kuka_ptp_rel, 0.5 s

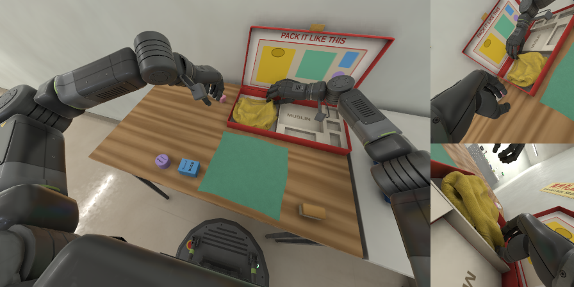R joints 77 25 -61 48 126 -58 -97, 690 -86 29, 37 44 -82, -4 89 46, 15, tips 14 32 124, 21 62 125, 4 62 126, -13 62 122, -28 64 109. L joints 94 52 -72 120 64 -67 34, 516 130 143, 20 -1 -98, -80 57 -18, 18, tips 15 -30 125, 21 -63 126, 4 -63 125, -12 -64 121, -28 -66 109. Torso joints 186. Base. Camera 147 20 456, 53 16 -83, 24 -97 -4

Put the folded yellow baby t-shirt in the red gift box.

R: PTP_REL {A1 1.77, A2 2.59, A3 -2.09, A4 4.21, A5 1.22, A6 1.04, A7 3.06}
R: GRIP(19.1)
R: SET_thumb({thumb_x 1.0, thumb_y 1.9, thumb_z -0.2})
L: PTP_REL {A1 -0.10, A2 0.07, A3 -0.03, A4 0.08, A5 -0.08, A6 0.07, A7 0.04}
L: GRIP(17.4)
